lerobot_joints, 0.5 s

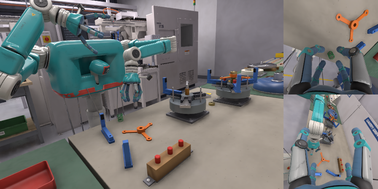R joints 64 41 -8 134 82 -87 127, 368 -79 399, 40 79 -46, 85 -51 -15, 126, tips 0 -73 123, 72 0 123, 0 72 123, -72 0 123. L joints 85 38 -79 115 -102 70 86, 385 24 102, 13 -25 -96, 97 -15 18, 45, tips 0 29 123, 29 0 123, 0 -29 123, -29 0 124. Torso joints 459. Base. Camera 979 -412 330, -73 62 -27, 66 74 -9
{"right_j1.pos": 63.8, "right_j2.pos": 40.5, "right_j3.pos": -8.3, "right_j4.pos": 133.5, "right_j5.pos": 81.7, "right_j6.pos": -86.6, "right_j7.pos": 126.8, "right_grip.pos": 100, "right_thumb_x.pos": 0.0, "right_thumb_y.pos": -72.5, "right_thumb_z.pos": 123.2, "right_index_x.pos": 72.4, "right_index_y.pos": 0.0, "right_index_z.pos": 123.3, "right_middle_x.pos": 0.0, "right_middle_y.pos": 72.4, "right_middle_z.pos": 123.3, "right_ring_x.pos": -72.4, "right_ring_y.pos": 0.0, "right_ring_z.pos": 123.3, "left_j1.pos": 84.9, "left_j2.pos": 38.1, "left_j3.pos": -78.9, "left_j4.pos": 115.2, "left_j5.pos": -102.0, "left_j6.pos": 69.5, "left_j7.pos": 86.2, "left_grip.pos": 35, "left_thumb_x.pos": 0.0, "left_thumb_y.pos": 29.1, "left_thumb_z.pos": 123.5, "left_index_x.pos": 29.0, "left_index_y.pos": 0.0, "left_index_z.pos": 122.8, "left_middle_x.pos": 0.0, "left_middle_y.pos": -28.9, "left_middle_z.pos": 123.3, "left_ring_x.pos": -29.4, "left_ring_y.pos": 0.0, "left_ring_z.pos": 123.5, "t1.pos": 458.7, "forward.pos": 0.0, "left.pos": 0.0, "turn_left.pos": 0.0}

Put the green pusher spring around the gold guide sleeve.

{"right_j1.pos": 63.8, "right_j2.pos": 40.5, "right_j3.pos": -8.3, "right_j4.pos": 133.6, "right_j5.pos": 81.7, "right_j6.pos": -86.6, "right_j7.pos": 126.8, "right_grip.pos": 100, "right_thumb_x.pos": 0.0, "right_thumb_y.pos": -72.5, "right_thumb_z.pos": 123.2, "right_index_x.pos": 72.3, "right_index_y.pos": 0.0, "right_index_z.pos": 123.3, "right_middle_x.pos": 0.0, "right_middle_y.pos": 72.3, "right_middle_z.pos": 123.3, "right_ring_x.pos": -72.3, "right_ring_y.pos": 0.0, "right_ring_z.pos": 123.3, "left_j1.pos": 81.7, "left_j2.pos": 29.5, "left_j3.pos": -82.0, "left_j4.pos": 116.3, "left_j5.pos": -112.2, "left_j6.pos": 68.8, "left_j7.pos": 99.3, "left_grip.pos": 35, "left_thumb_x.pos": 0.0, "left_thumb_y.pos": 29.7, "left_thumb_z.pos": 123.3, "left_index_x.pos": 29.1, "left_index_y.pos": 0.0, "left_index_z.pos": 122.8, "left_middle_x.pos": 0.0, "left_middle_y.pos": -28.6, "left_middle_z.pos": 123.3, "left_ring_x.pos": -28.8, "left_ring_y.pos": 0.0, "left_ring_z.pos": 123.2, "t1.pos": 458.8, "forward.pos": 0.0, "left.pos": 0.0, "turn_left.pos": 0.0}
